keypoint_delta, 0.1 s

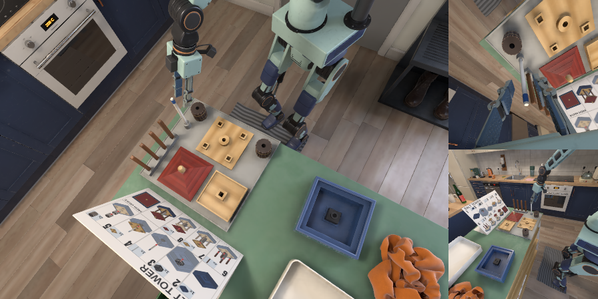R -228 684 462, -29 93 -21, 59 0 -81, 42. Base. Camera 879, -12 93 36, 99 13 0

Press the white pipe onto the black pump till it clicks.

R485515492499500499499500499
